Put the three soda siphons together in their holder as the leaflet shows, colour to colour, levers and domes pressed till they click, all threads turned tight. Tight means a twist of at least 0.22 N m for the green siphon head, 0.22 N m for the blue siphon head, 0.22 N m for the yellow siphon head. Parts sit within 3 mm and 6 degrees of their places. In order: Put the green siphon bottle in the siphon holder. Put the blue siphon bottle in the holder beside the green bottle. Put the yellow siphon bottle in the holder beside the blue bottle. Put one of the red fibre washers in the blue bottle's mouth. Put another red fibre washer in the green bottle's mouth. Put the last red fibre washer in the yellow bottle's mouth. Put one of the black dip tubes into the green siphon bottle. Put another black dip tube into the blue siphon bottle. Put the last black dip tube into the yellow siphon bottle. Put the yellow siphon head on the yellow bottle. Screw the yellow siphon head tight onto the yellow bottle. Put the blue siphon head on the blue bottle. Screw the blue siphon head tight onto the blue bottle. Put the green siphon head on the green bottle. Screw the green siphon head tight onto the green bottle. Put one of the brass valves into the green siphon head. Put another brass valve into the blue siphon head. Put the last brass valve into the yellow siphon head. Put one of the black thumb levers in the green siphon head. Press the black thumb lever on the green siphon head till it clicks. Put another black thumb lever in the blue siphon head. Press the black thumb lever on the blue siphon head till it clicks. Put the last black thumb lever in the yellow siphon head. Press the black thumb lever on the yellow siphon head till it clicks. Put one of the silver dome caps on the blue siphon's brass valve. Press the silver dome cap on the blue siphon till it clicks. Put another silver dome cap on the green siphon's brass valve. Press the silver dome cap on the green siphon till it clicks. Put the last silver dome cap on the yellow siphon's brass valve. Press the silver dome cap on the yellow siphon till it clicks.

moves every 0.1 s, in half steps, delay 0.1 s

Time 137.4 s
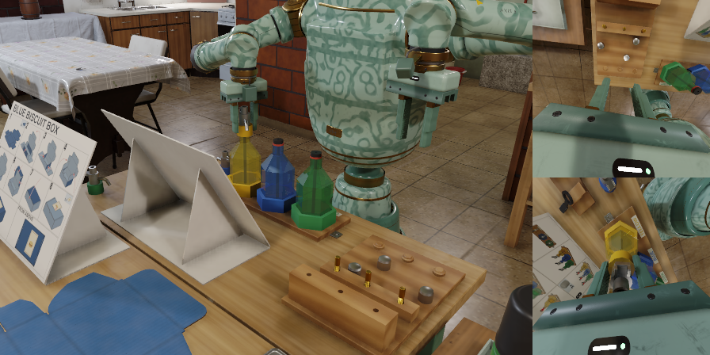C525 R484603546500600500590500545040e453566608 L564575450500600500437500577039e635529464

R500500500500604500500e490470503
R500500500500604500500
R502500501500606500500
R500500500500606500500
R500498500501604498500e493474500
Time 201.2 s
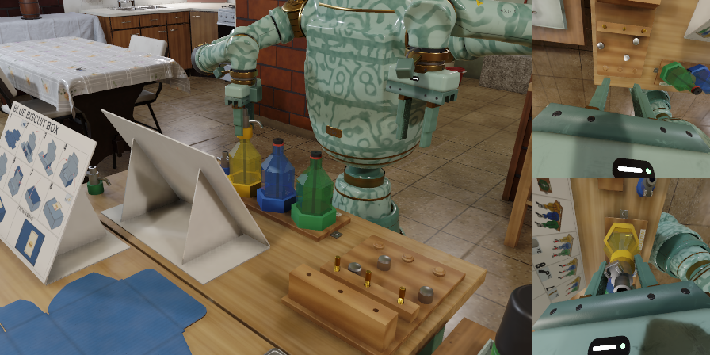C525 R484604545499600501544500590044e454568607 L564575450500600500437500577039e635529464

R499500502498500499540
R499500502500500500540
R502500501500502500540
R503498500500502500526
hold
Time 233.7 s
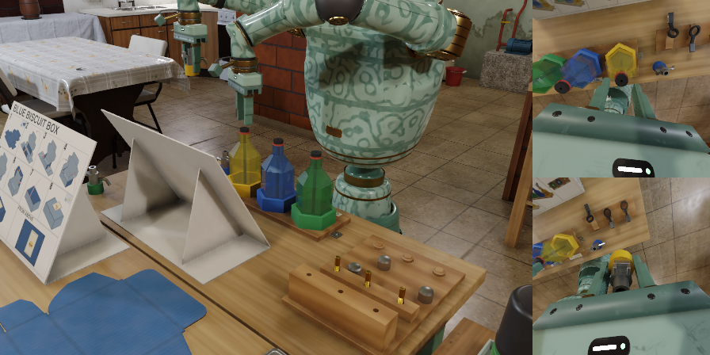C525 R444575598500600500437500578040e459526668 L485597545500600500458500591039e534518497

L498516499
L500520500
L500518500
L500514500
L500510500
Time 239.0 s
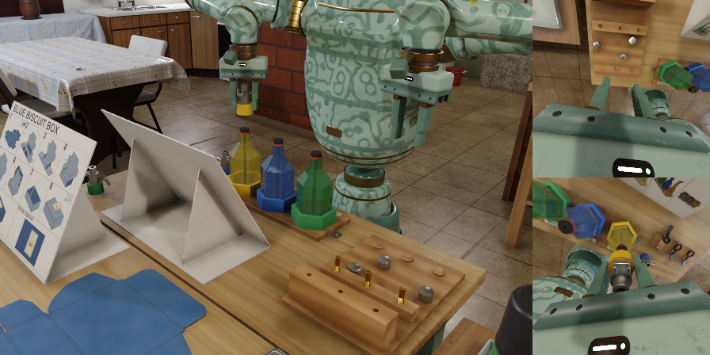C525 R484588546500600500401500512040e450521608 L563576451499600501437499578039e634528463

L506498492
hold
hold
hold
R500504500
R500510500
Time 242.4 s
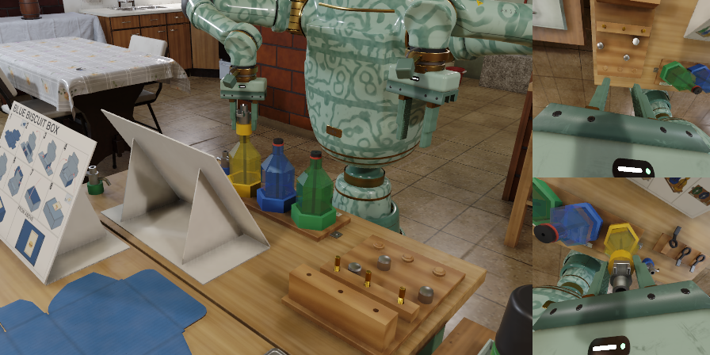C525 R483602546500600500401500513040e449530606 L564575450499600500437500578039e635529464

hold
R500498500
hold
hold
hold
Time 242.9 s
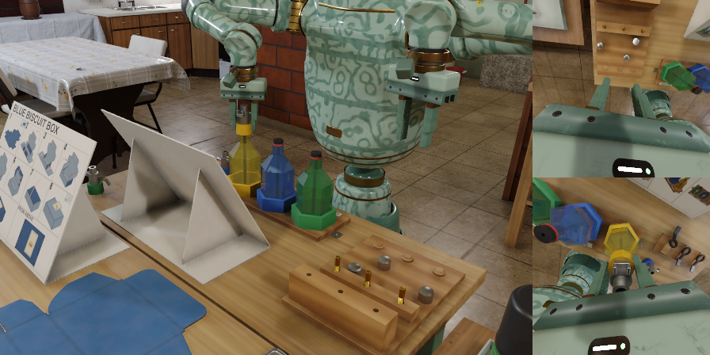C525 R483602546500600500401500513040e449530606 L564575450500600500437500578039e635529464

hold
R500500503
R502502504
hold
R502504504
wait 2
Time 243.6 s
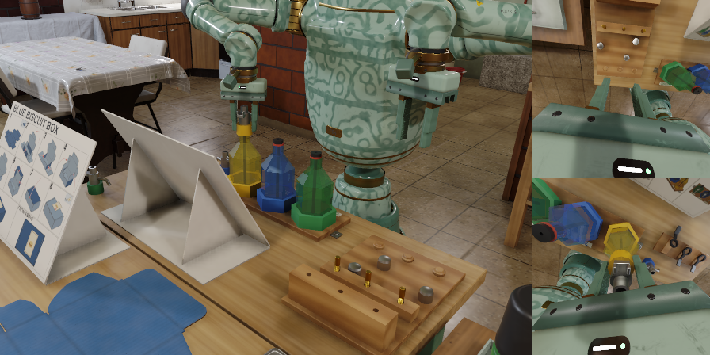C525 R484603546500600500401500513040e449530607 L564575450500600500437500578039e635529464

hold
R502500501
R500502500
R500504500
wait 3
R502502501
hold
hold
R502502501498542499500
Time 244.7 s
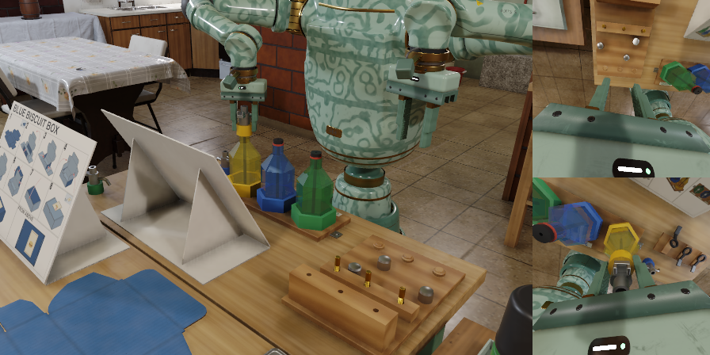C525 R484603546500600501401500513040e449530606 L564575450500600500437500578039e635529464

R502502501498584499500
R502502501498602499500
R502502501498604499500
R502502501498604499500
R502502501498604499500
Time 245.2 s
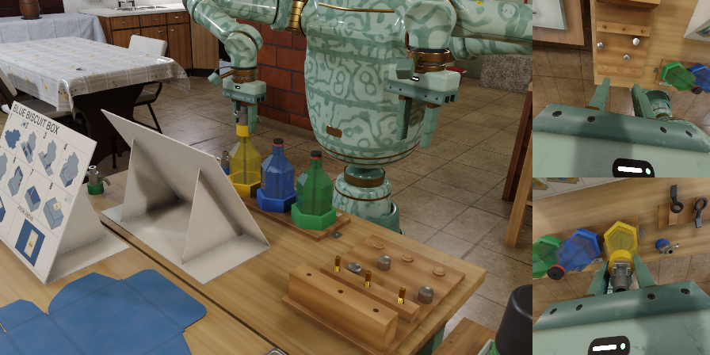C525 R484603546500600500432500573040e450524605 L564575450500600500437500578039e635529464

R500504503498604499500
R499504502498604499500
R500504503498604499500
R500504503498598499500e510478493
R499504502500562500500
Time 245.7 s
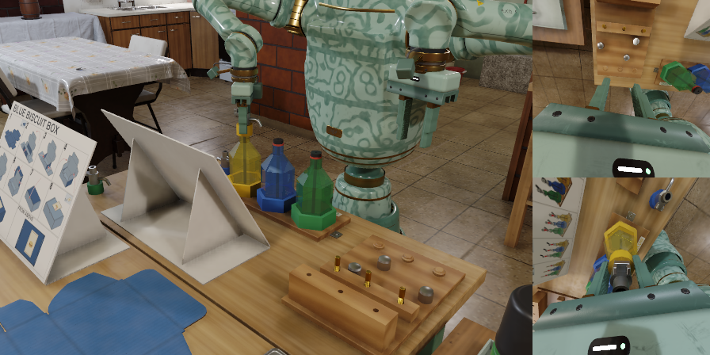C525 R484603546500600500511500599040e453516603 L564575450499600500437500578039e635529464

hold
hold
hold
R500498500
hold
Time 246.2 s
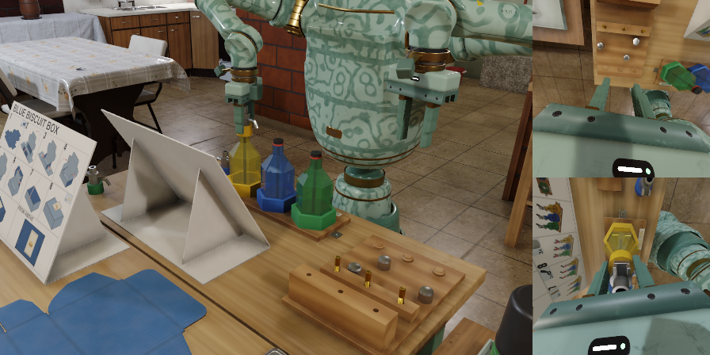C525 R484603546500600500546500589040e454514602 L564575450499600500437500578039e635529464

hold
hold
R500500503500500500510
R500500503500500500504
hold
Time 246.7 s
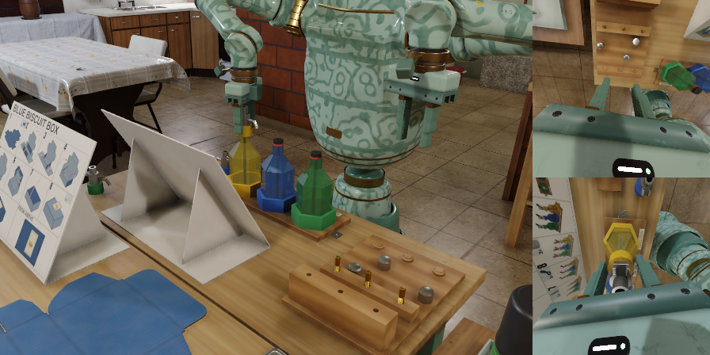C525 R483603546500600500546500589050e454514602 L564575450499600500437500578039e635529464

R500498500
R500498500500500500540
R500498500500500500540
R500500500500500500540
R500500500500500500527
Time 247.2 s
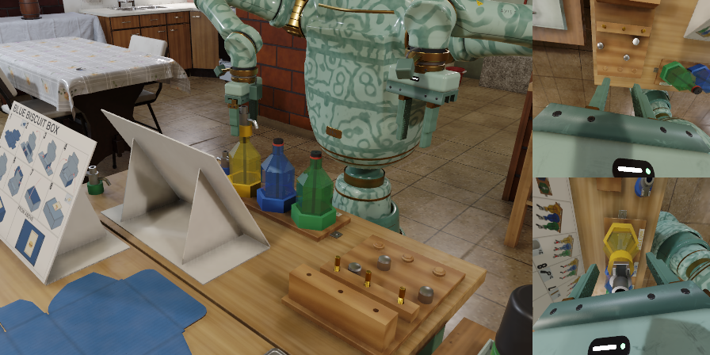C525 R483602546500600500546500589087e454514602 L564575450500600500437500578039e635529464

R502500501
hold
R502500501500498500500
R500500500498466499500
R502502501497422500500
R500502503499396502500
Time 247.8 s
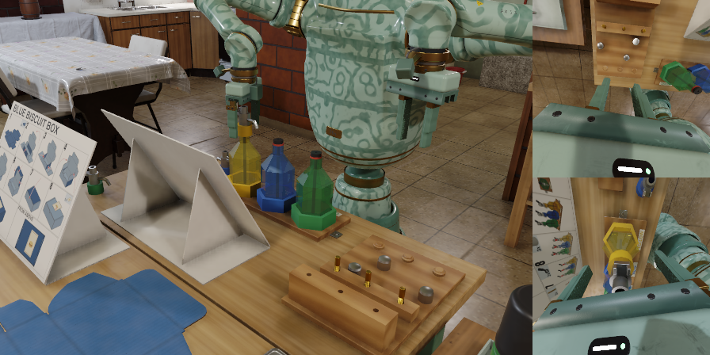C525 R484603546500600500538500593110e454515603 L564575450499600500437500578039e635529464

R499502502500390503500
R500500500502388501500
R500498500500388500500
R500498500500388500500
R502500501499390502500
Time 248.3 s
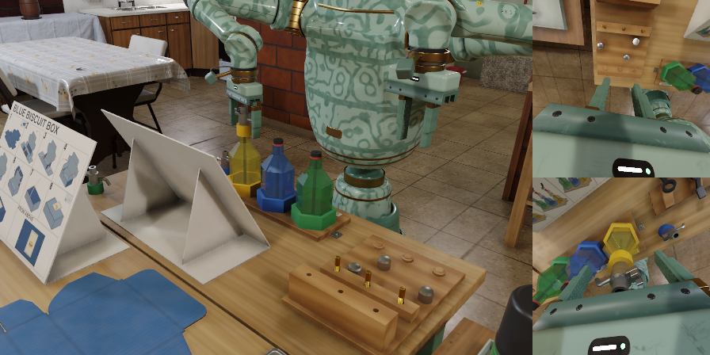C525 R483603546500600500441500581110e450524605 L564575450499600500437500578039e635529464

R502500501499388502500
R500500500500388500500
R500500500502388501500
R500500500499388502500
R502498501499388502500e496538505
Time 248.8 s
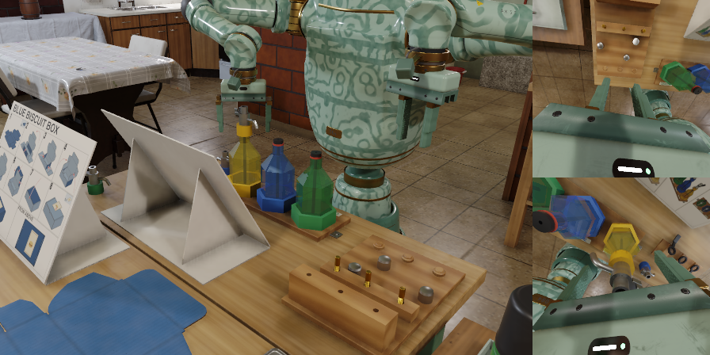C525 R484603546500600500401500489110e449532607 L564575450499600500437500578039e635529464

R500498503499390502500
R499500502499388502500
R500500500500388503500
R500500500500390503500
R502500501500388500500
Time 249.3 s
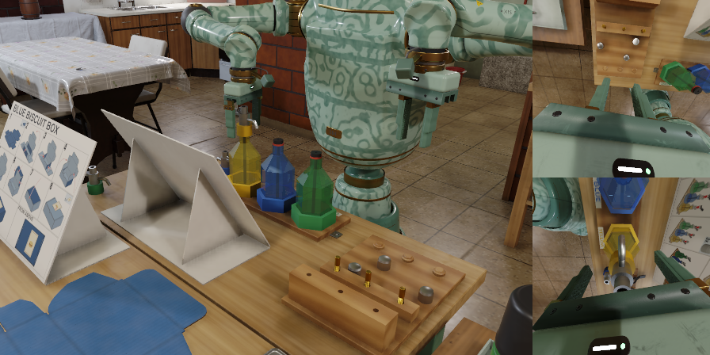C525 R483603546500600500459500409110e448541608 L564575450500600500437500578039e635530464

R502500501500388500500
R500500500499388502500
R500498500499388502500
R500498500499390502500e504536501
R500500500499390502500
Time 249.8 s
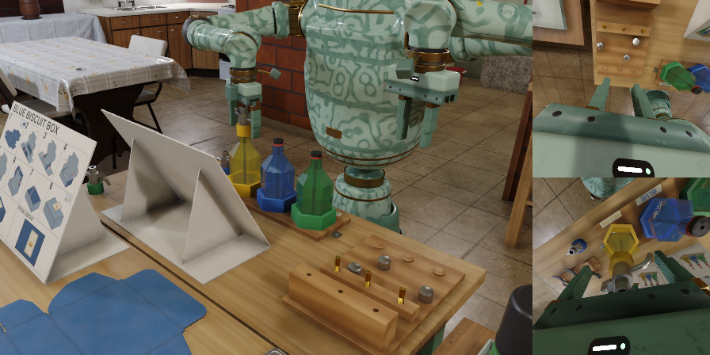C525 R484603546500600500559500419110e448549609 L564575450499600500437500578039e635530464

R502500501499390502500
R502500501499388502500
R500500500499386502500
R499500502500388503500e511536498
R499500502500390503460
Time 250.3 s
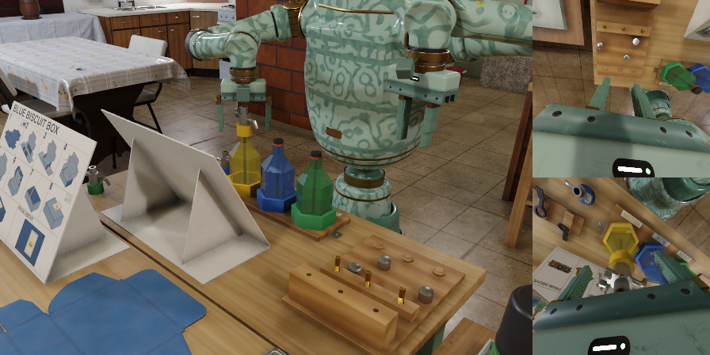C525 R484603546500600500599500511110e450558609 L564575450499600500437500578039e635530464

R502500501499390502460
R502500501499390502460
R500498500500420500479
R500498500500466500500
hold
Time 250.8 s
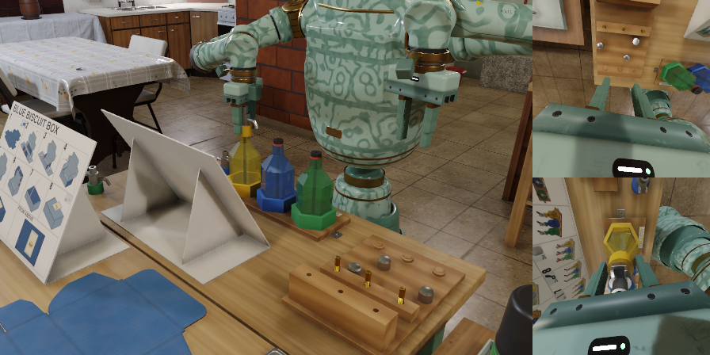C525 R484603546500600500549500587049e453566608 L564575450500600500437500578039e635529464

hold
R499500502500502500497
R500500500500500500496
hold
R502500501500500500497
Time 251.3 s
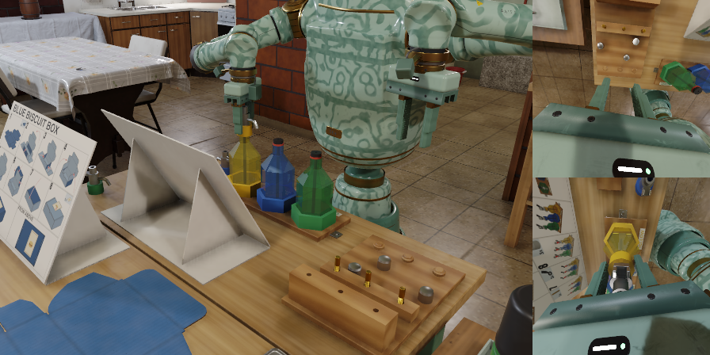C525 R483603546500600500546500589045e453567609 L564575450500600500437500578039e635529464

hold
R500498503500500500497
hold
hold
R500498500
hold
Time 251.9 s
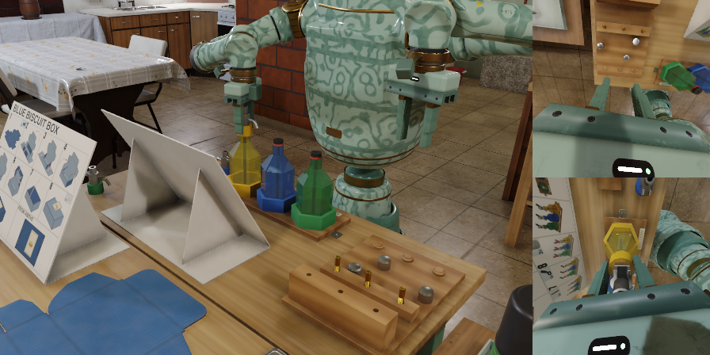C525 R484603546500600500546500589040e453567609 L564575450500600500437500578039e635529464

hold
R502498501500544500490e496492499
R502500501500588500490
R502500501500604500490
R502500501501604498500
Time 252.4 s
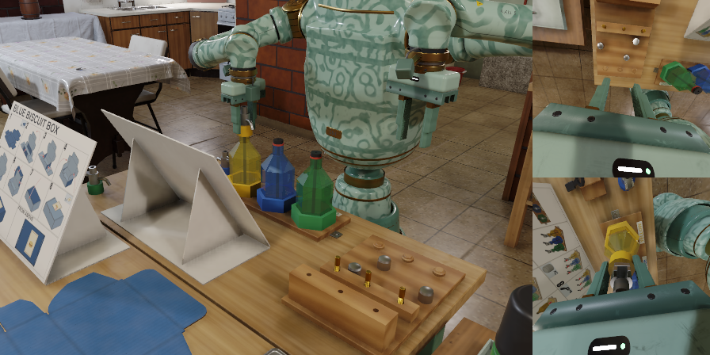C525 R484603546500600500578500562040e452564608 L564575450500600500437500578039e635530464

R502500501501604498500
R502500501501604498500e493474502
R502500501500604497500
R502500501500606497500
R500500500500606497500
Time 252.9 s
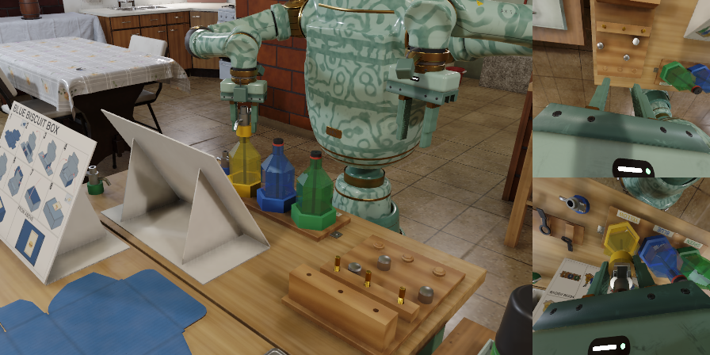C525 R484603546499600500595501470040e449556609 L564575450499600500437500578039e635529464

R500500500500604497500
R502500501500604497500
R502500501500606497500e497478500
R502500501500606497500
R502500501500604497500
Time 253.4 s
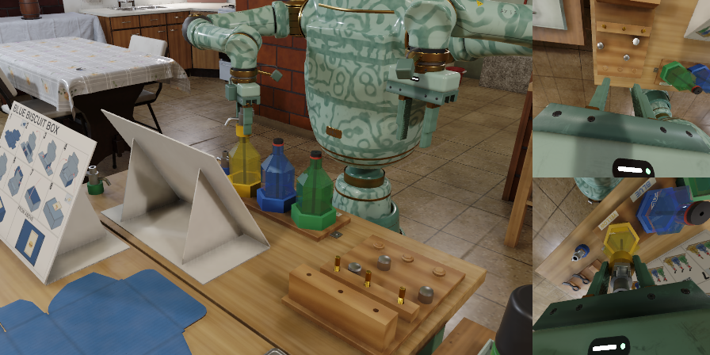C525 R483603546499600500527500404040e448547608 L564575450500600500437500578039e635529464

R502500501500604497500
R502500501500604497500
R502500501498604499500
R502500501498604499500
R500500500500604497500
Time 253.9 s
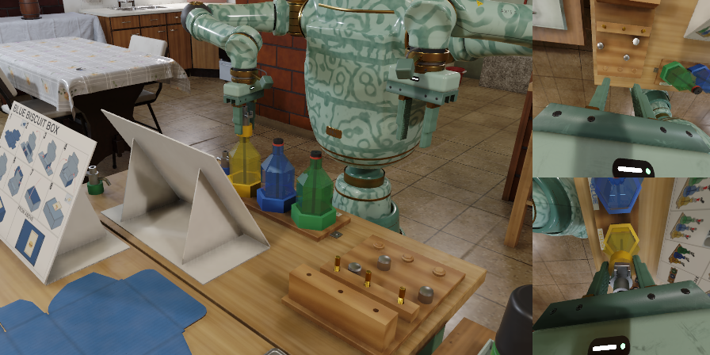C525 R484603546499600500436500423040e448539608 L564575450500600500437500578039e635529464

R500502500500606497500
R500502500498606499500e502480497
R502500501498604499500
R500500503498606499500
R502502501500606497500
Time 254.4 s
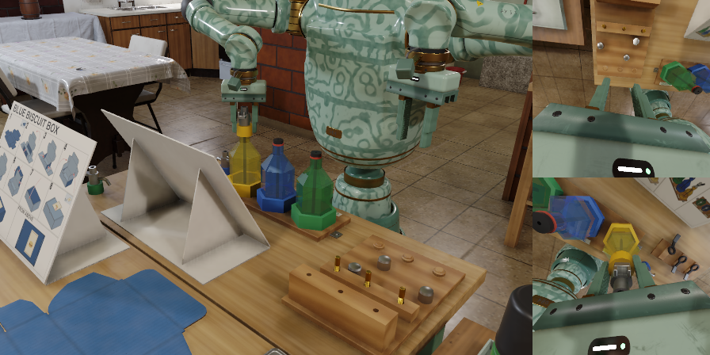C525 R484603546500600500401500510040e449532607 L564575450500600500437500578039e635529464

R502502501501606498500
R502502501501604498500
R502502501498604499500
R502502501498606499500
R502502501500606500500
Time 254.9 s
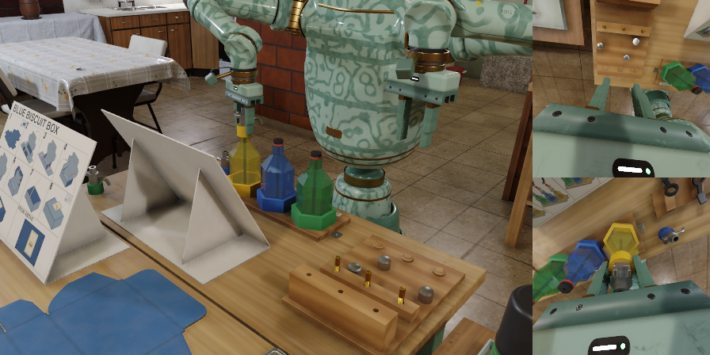C525 R483604546500600500454500589040e450524605 L564575450500600500437500578039e635529464

R502502501501604498500e508476493
R502502501500604500500
R502502504500596500500
R502502504498562499500
R502502501500522500500
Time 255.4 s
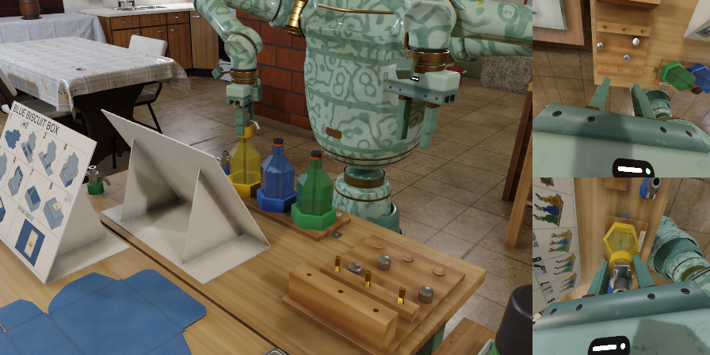C525 R483604546500600500543500590040e453516603 L564575450500600500437500578039e635530464

R502502501
hold
R500500500500500500500
hold
hold
hold
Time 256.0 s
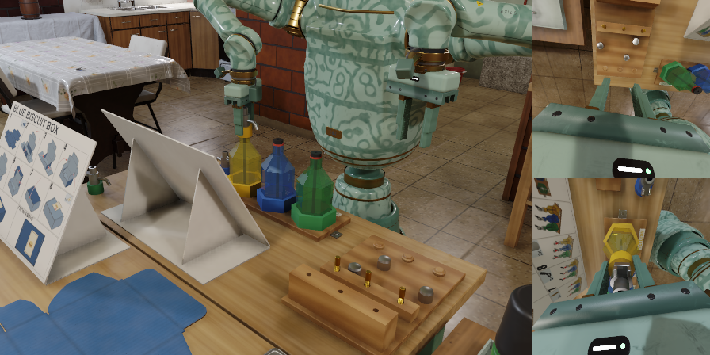C525 R483604546500600500547500588040e454515602 L564575450500600500437500578039e635530464

R502498501499498502510
R502498501500500500504
R500500500500500500540
R500500500500500500540
R502500501500500500540
